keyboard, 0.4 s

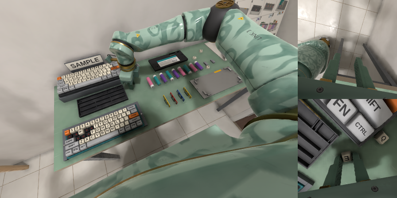R -85 427 327, 0 100 0, 13 0 99, 23. L -504 319 -44, 0 100 0, -41 0 91, 30. Base. Head -24 60. Camera 440, 0 87 50, 100 0 0

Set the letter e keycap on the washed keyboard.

R> d1 f1 x9
